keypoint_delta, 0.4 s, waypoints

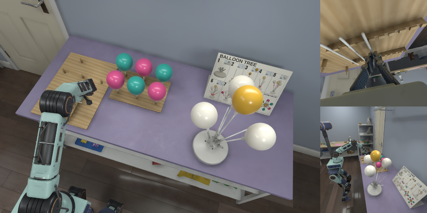R -496 1178 705, -64 74 20, -29 0 -96, 5. Base. Camera 1225, 4 87 49, 100 -5 0

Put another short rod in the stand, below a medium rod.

R546374433519510505519511514 B500500500
